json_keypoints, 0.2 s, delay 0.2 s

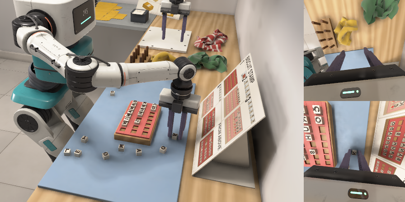R 572 -268 33, 0 0 -100, 99 -12 0, 27. L 482 226 204, 0 0 -100, 100 -2 0, 77. Base. Camera 602 -1035 664, -13 83 -55, 98 19 5
{"right": {"points": [571.7, -268.4, 152.5, 548.2, -265.4, 32.5, 594.8, -271.2, 32.5]}, "left": {"points": [481.4, 226.2, 323.8, 529.8, 225.6, 203.9, 433.3, 227.2, 203.8]}, "base": [0.0, 0.0, 0.000]}

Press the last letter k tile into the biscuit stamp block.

{"right": {"points": [571.3, -268.2, 151.7, 561.4, -267.0, 31.7, 581.2, -269.5, 31.7]}, "left": {"points": [481.1, 226.4, 324.0, 529.6, 225.9, 204.1, 433.1, 227.5, 204.0]}, "base": [0.1, 0.1, 0.000]}
